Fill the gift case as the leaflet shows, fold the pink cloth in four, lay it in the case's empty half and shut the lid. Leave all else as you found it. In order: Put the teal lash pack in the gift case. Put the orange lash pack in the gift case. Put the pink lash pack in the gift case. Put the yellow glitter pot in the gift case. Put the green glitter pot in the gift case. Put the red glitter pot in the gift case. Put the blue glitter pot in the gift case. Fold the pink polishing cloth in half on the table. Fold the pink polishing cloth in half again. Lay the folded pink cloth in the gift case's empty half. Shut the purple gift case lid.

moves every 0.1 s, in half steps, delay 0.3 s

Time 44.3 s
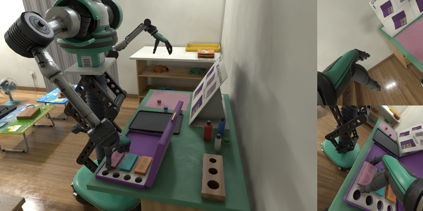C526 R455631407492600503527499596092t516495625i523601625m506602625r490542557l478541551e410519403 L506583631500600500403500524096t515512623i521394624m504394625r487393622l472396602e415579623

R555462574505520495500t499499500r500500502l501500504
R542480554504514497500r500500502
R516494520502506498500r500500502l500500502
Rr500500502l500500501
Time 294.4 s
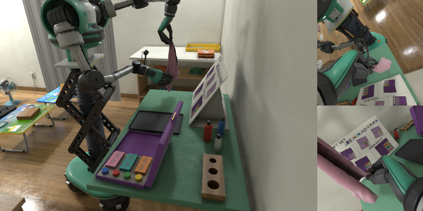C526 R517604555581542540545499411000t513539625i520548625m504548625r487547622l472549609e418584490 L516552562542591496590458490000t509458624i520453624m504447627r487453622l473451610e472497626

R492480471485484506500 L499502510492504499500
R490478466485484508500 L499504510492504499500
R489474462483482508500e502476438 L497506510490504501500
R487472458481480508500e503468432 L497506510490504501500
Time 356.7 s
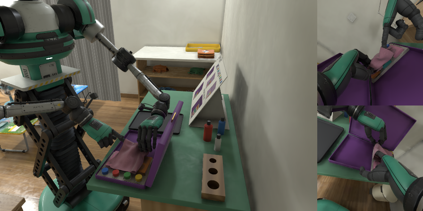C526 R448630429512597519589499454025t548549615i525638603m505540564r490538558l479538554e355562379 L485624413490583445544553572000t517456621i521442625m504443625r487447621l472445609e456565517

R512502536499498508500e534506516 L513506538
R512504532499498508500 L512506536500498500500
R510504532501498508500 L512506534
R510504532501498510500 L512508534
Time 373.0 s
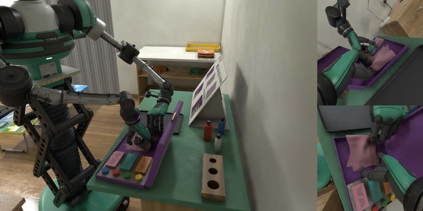C526 R471631418461590482582543538028t548549615i527643598m505540564r490538558l479538554e392553395 L492628444497591458548538579000t516459623i521444625m504444625r487449621l472447609e458563541

R497500479
R497500479
R496500481
R496500483
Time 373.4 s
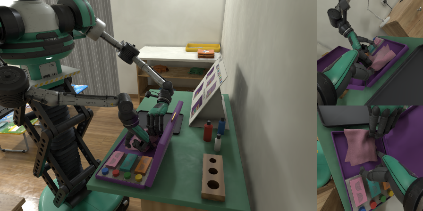C526 R470631413461590482582543538028t548549615i526642599m505540564r490538558l479538554e391553394 L492628444497591458548538579000t516459623i521444625m504444625r487449621l472447609e458563541

R496500487
hold
hold
R501482506
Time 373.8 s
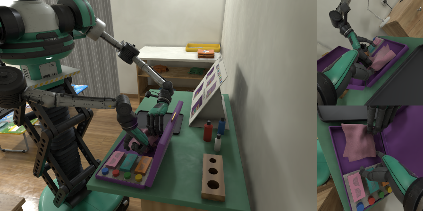C526 R469631409461590482582543538028t548549615i527642599m505540564r490538558l479538554e390553392 L492628444497591458548538579000t516459623i521444625m504444625r487449621l472447609e458563541

R504466513500502502500
R509470525
R511486540
R512496546
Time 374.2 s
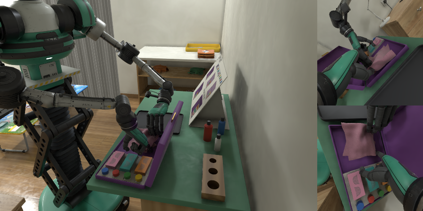C526 R469628410461590482582543537027t548549615i526642600m505540564r490538558l479538554e390552391 L492628444497591458548538579000t516459623i521444625m504444625r487449621l472447609e458563541

R513500544
R508506531
R502512516
R499518506
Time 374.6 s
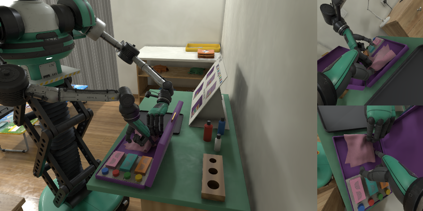C526 R472625418460590482582544537027t548549615i526641600m505540564r490538558l479538554e394552395 L492628444497591458548538579000t516459623i521444625m504444625r487449621l472447609e458563541

R500518502
R500512500
hold
hold
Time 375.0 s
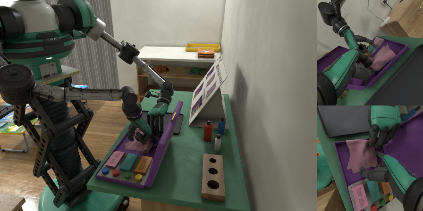C526 R472628421460590482582544537027t548549615i526641600m505540564r490538558l479538554e395553398 L492628444497591458548538579000t516459623i521444625m504444625r487449621l472447609e458563541

hold
hold
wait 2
R502498502
hold
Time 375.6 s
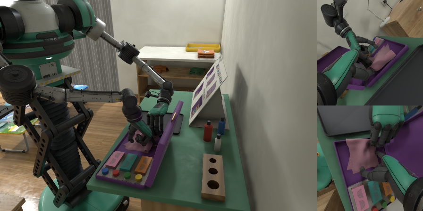C526 R472629421460590482582544537027t548549615i526641600m505540564r490538558l479538554e395553398 L492628444497591458548538579000t516459623i521444625m504444625r487449621l472447609e458563541

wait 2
R498502500
R496504499
R496506499
R496506498
R496508498
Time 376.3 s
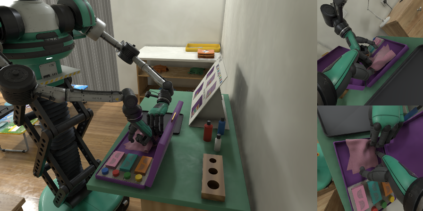C526 R472630421460590482582544537027t548549615i526641600m505540564r490538558l479538554e395553398 L492628444497591458548538579000t516459623i521444625m504444625r487449621l472447609e458563541

R496508498
hold
R496508498498500504500
Ri500499501
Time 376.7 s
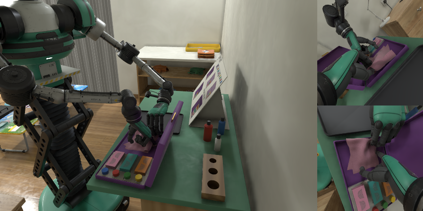C526 R472630421461590483582543537028t548549615i526642599m505540564r490538558l479538554e394554398 L492628444497591458549538579000t516459623i521444625m504444625r487449621l472447609e458563541

hold
hold
hold
hold
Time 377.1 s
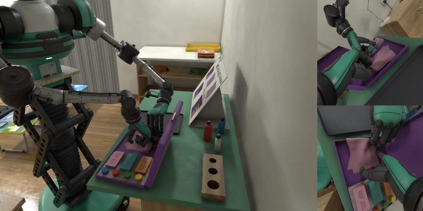C526 R472631421462591483583542537028t548549615i526642599m505540564r490538558l479538554e393554397 L492628444497591458549538579000t516459623i521444625m504444625r487449621l472447609e458563541

hold
R497508496
R495508493
R495508489
R496506487
R494506487
R494506485
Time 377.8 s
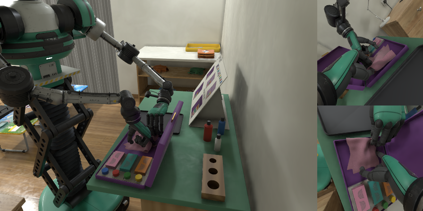C526 R472631421462591483583542538028t548549615i527643598m505540564r490538558l479538554e393554397 L492628444497591458548538579000t516459623i521444625m504444625r487449621l472447609e458563541

R494506485
R494506485
hold
hold
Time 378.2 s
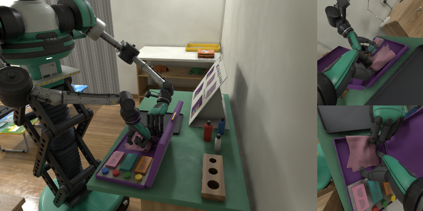C526 R471631419462591483582542538028t548549615i528644597m505540564r490538558l479538554e393554396 L492628444497591458548538579000t516459623i521444625m504444625r487449621l472447609e458563541

hold
R495506491
R494506487
R492506481
R493506479 Lt500497499
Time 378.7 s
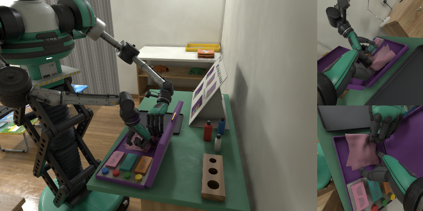C526 R471631418461591483582542538028t548549615i528644597m505540564r490538558l479538554e392554396 L492628444497591458548538579000t516459623i521444625m504444625r487449621l472447609e458563541

R491504479
R493504479
R493504479i498498502
R491504477i498499502
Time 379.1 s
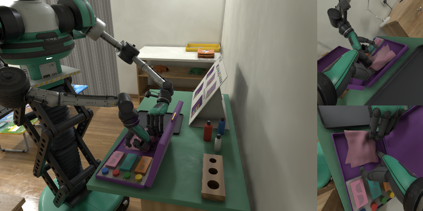C526 R470631415461591483582542538028t548549615i528644597m505540564r490538558l479538554e391554394 L492628444497591458548538579000t516459623i521444625m504444625r487449621l472447609e458563541

R491504477
R493504479
R493504479i498498503
R493504479
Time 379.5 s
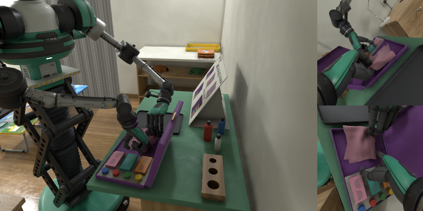C526 R469631411461590482582543538029t548549615i529645596m505540564r490538558l479538554e390554393 L492628444497591458548538579000t516459623i521444625m504445625r487449621l472447609e458563541

R493502479
R494502481
R496504487
hold
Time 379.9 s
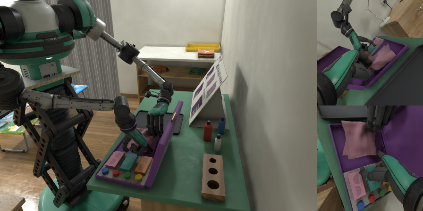C526 R468631408461590482582543538029t548549615i530645595m505540564r490538558l479538554e389554392 L492628444497591458548538579000t516459623i521444625m504445625r487449621l472447609e458563541

hold
hold
hold
hold
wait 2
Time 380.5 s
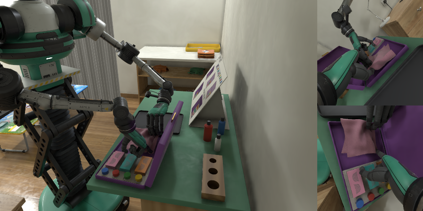C526 R468631407461590482582543538029t548549615i530645595m505540564r490538558l479538554e388554391 L492628444497591458548538579000t516459623i521444625m504445625r487449621l472447609e458563541

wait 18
R498492498
R498482500497500506500
R502476502
R501474504
R495474505498500502500
R485474508
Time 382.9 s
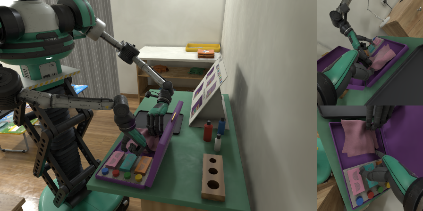C526 R468628407459589482581545537028t548549615i527642599m505540564r490538558l479538554e389552391 L492628444497591458548538579000t516459623i521444625m504445625r487449621l472447609e458563541

R466476510
R450478512e462494465
R440482514e456494462
R437482516
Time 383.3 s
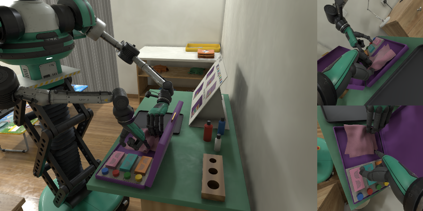C526 R464622408459589480581546537028t548549615i527642599m505540564r490538558l479538554e386551387 L492628444497591458548538579000t516459623i521444625m504445625r487449621l472447609e458563541

R439486518
R441488521
R439494522
R439498522
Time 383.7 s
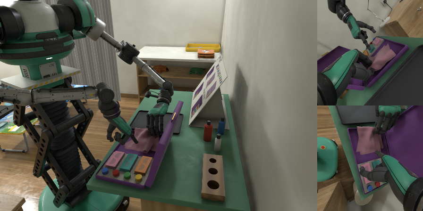C526 R451619412459589481581545537028t548549615i527642599m505540564r490538558l479538554e376550379 L492628444497591458548538579000t516459623i521444625m504445625r487449621l472447609e458563541

R447498521500500502500
R455498518
R474500511
R492500503
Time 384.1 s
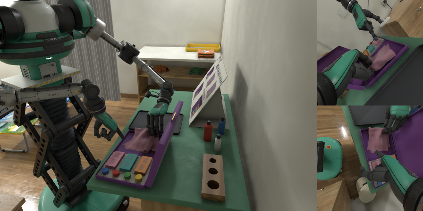C526 R439618416459589481581546537028t548549615i527642599m505540564r490538558l479538554e367551375 L492628444497591458548538579000t516459623i521444625m504445625r487449621l472447609e458563541

hold
hold
R527502493499500504500
R552504487
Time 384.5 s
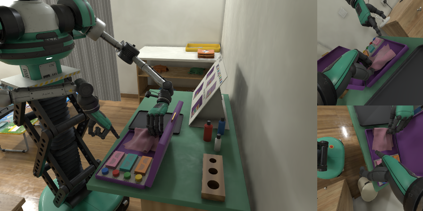C526 R435618418458589480581546537028t548549615i527642599m505540564r490538558l479538554e364551375 L492628444497591458548538579000t516459623i521444625m504445625r487449621l472447609e458563541

R565506482497500506500
R567510482497500506500
R569512483
R565516482498500500500e554494531
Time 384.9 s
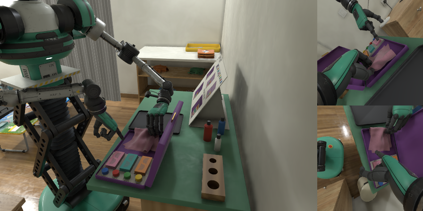C526 R444619415455587480579549536028t548549615i527642599m505540564r490538558l479538554e373551378 L492628444497591458548538579000t516459623i521444625m504445625r487449621l472447609e458563541

R552518485498500500500
R538520489
R519522494
R508522497
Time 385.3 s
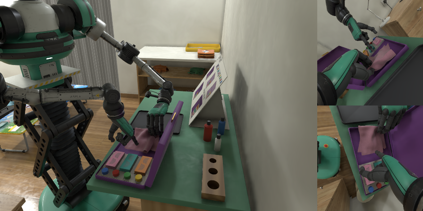C526 R458622411453586479578551536028t548549615i527642599m505540564r490538558l479538554e384551385 L492628444497591458548538579000t516459623i521444625m504445625r487449621l472447609e458563541

R502522500
R498520500
R498512500
hold
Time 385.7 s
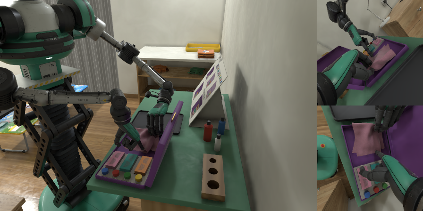C526 R461627411453586479578551536028t548549615i527642599m505540564r490538558l479538554e387552389 L492628444497591458548538579000t516459623i521444625m504445625r487449621l472447609e458563541

hold
hold
hold
R498504500
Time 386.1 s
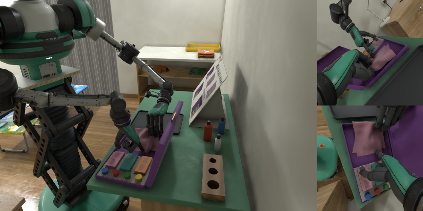C526 R460628411455587479579550536028t548549615i527642599m505540564r490538558l479538554e386553389 L492628444497591458548538579000t516459623i521444625m504445625r487449621l472447609e458563541

hold
R498504500
hold
R498506498
hold
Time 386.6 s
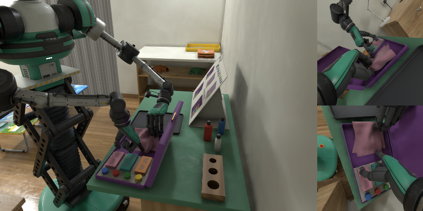C526 R460628411455587479579550536028t548549615i527642599m505540564r490538558l479538554e386553389 L492628444497591458548538579000t516459623i521444625m504445625r487449621l472447609e458563541

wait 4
R502504500
R506504501
R512504502
R514504502
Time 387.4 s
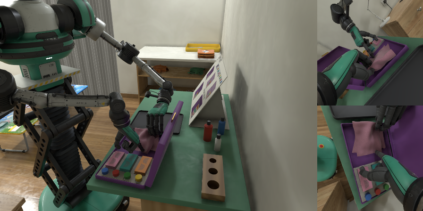C526 R460629410455587479579549536028t548549615i528642599m505540564r490538558l479538554e386553388 L492628444497591458548538579000t516459623i521444625m504445625r487449621l472447609e458563541

R514506502
R516506502
R516504502
R516504502
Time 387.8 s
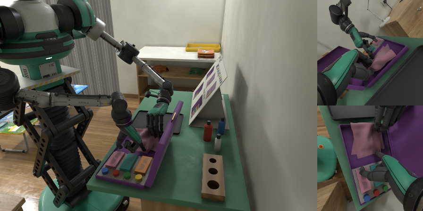C526 R463629411455587479579549536027t548549615i528642600m505540564r490538558l479538554e388553391 L492628444497591458549538579000t516459623i521444625m504445625r487449621l472447609e458563541

R516504502
R514504502
R510506501
hold
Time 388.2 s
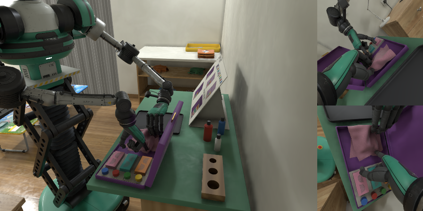C526 R466628411455587479579549537027t548549615i529641601m505540564r490538558l479538554e391552393 L492628444497591458549538579000t516459623i521444625m504445625r487449621l472447609e458563541

hold
hold
hold
R496496501
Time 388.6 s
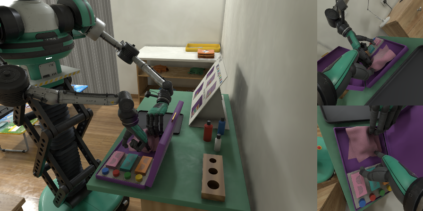C526 R468628412455587479579549537026t548549615i529640602m505540564r490538558l479538554e392552394 L492628444497591458549538579000t516459623i521444625m504445625r487449621l472447609e458563541

R492486501
R486482496500502502500
R481484493
R479496493
R481506492
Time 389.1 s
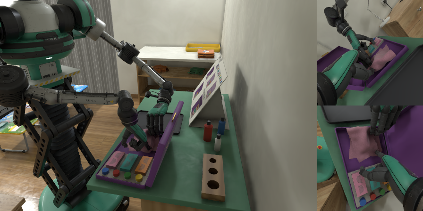C526 R467627412455587479579550536027t548549615i527642599m505540564r490538558l479538554e391552392 L492628444497591458548538579000t516459623i521444625m504445625r487449621l472447609e458563541

R489508495
hold
hold
hold
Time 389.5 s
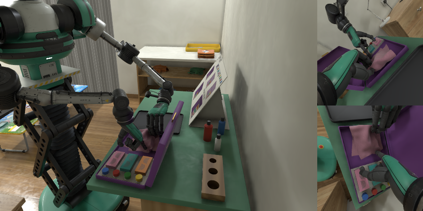C526 R462626410454587479579550536027t548549615i527642599m505540564r490538558l479538554e387552389 L492628444497591458548538579000t516459623i521444625m504445625r487449621l472447609e458563541

R504500499500500498500
R509504495501500496500
R508506497
R504508499
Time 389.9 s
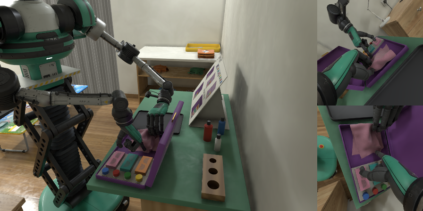C526 R463627410454587479579550536027t548549615i527642599m505540564r490538558l479538554e388552389 L492628444497591458548538579000t516459623i521444625m504445625r487449621l472447609e458563541

hold
hold
hold
R498500500
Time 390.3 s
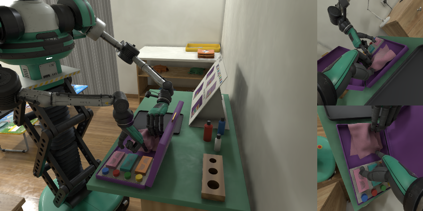C526 R464628409456587480579549536027t548549615i527642599m505540564r490538558l479538554e388553390 L492628444497591458548538579000t516459623i521444625m504445625r487449621l472447609e458563541

R498502500
R498504500
R498506500
R496506499
R496506498
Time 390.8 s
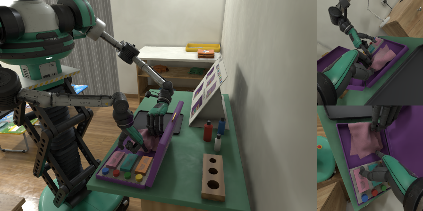C526 R464629409456587480580549536027t548549615i527642599m505540564r490538558l479538554e388553390 L492628444497591458548538579000t516459623i521444625m504445625r487449621l472447609e458563541

hold
hold
R496504499
R496506499
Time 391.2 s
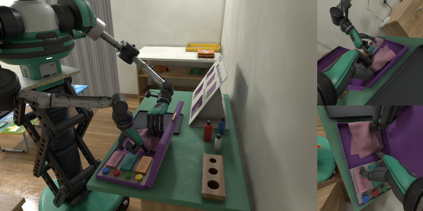C526 R463629409456588480580548536028t548549615i527643598m505540564r490538558l479538554e387553390 L492628444497591458548538579000t516459623i521444625m504445625r487449621l472447609e458563541

hold
R498504500
hold
Ri499499501
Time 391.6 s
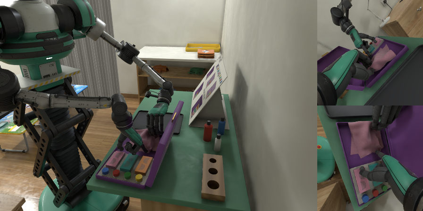C526 R463630409457588480580547536028t548549615i528643598m505540564r490538558l479538554e387554390 L492628444497591458548538579000t516459623i521444625m504445625r487449621l472447609e458563541

hold
R500504500
R502504498
R504504497
R508504497
R511506495
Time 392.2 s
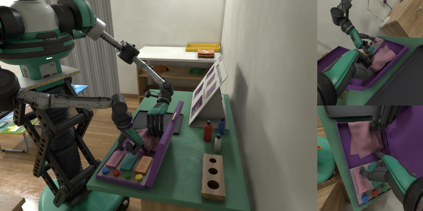C526 R464630409457588480580547537027t548549615i528642599m505540564r490538558l479538554e387554390 L492628444497591458548538579000t516459623i521444625m504445625r487449621l472447609e458563541

R513506496
R513506496
R515506496
R515506494
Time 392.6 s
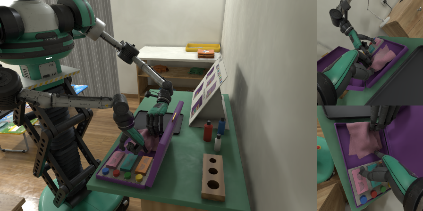C526 R466629408457588481580547537026t548549615i531639602m505540564r490538558l479538554e389553392 L491628444497591458549538579000t516459623i521444625m504445625r487449621l472447609e458563541

R513508494
R511506495i496503497
Ri496503497
hold
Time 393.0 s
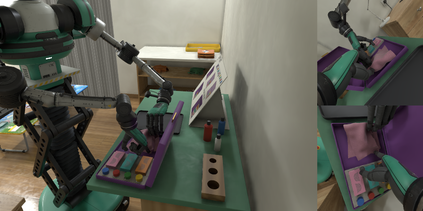C526 R468629408457588481580547538026t548549615i531639602m505540564r490538558l479538554e391553394 L492628444497591458549538579000t516459623i521444625m504445625r487449621l472447609e458563541

Ri497501499
Ri498501499
L502502498
Ri498500500 L506504497
Ri498500500 L506506497502500498500
L507508495504500499500
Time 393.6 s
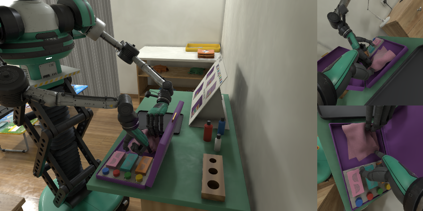C526 R469629408457588481580547537027t548549615i531640601m505540564r490538558l479538554e392553394 L492628444497591458548538579000t516459623i521444625m504445625r487449621l472447609e458563541

Ri499500500 L505508495504500499500
L504508497502500498500
hold
hold
